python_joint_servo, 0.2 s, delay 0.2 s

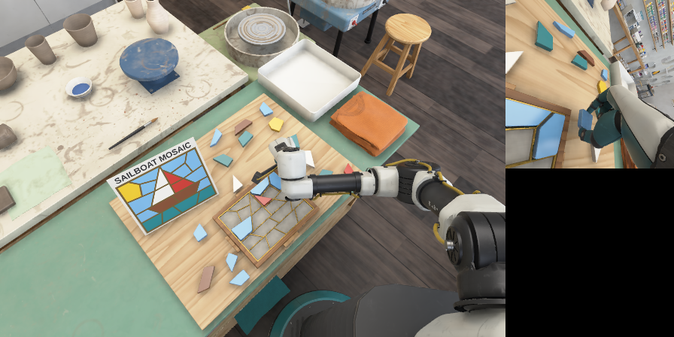R joints -14 44 103 1 -86 66, 312 -550 59, -24 -17 -96, 51 -86 2, 19, tips 15 22 125, 16 68 125, 7 44 67, -9 40 60, -21 39 54. Torso joints 460. Base. Camera 330 -31 924, 8 -48 -87, -99 -13 -1
arm.servo_j([-0.238, 0.768, 1.791, 0.014, -1.496, 1.150])
arm.gripper.move(0.019)
arm.move_thumb(0.015, 0.022, 0.125)
arm.move_index(0.016, 0.068, 0.125)
arm.move_middle(0.007, 0.044, 0.067)
arm.move_ring(-0.009, 0.040, 0.060)
arm.move_little(-0.021, 0.039, 0.054)
torso.move(0.460)
base.move(0.000, 0.000, 0.000)

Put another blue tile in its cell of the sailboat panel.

arm.servo_j([-0.290, 0.709, 1.938, 0.005, -1.256, 0.743])
arm.gripper.move(0.004)
arm.move_thumb(0.016, 0.038, 0.122)
arm.move_index(0.017, 0.053, 0.121)
arm.move_middle(0.007, 0.044, 0.063)
arm.move_ring(-0.010, 0.042, 0.056)
arm.move_little(-0.021, 0.041, 0.051)
